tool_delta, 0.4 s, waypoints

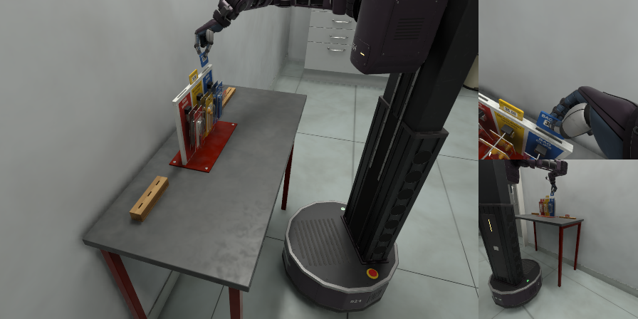R -128 373 1048, -11 93 -36, -95 1 30, 0, tips 13 33 104, 20 44 105, 6 44 105, -9 36 47, -18 35 42. Base. Camera 1459, -1 62 78, 100 1 0

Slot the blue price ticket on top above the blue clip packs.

R501500501500500500500t501513495i499493497m499492496r500500500l500500500 B500500500
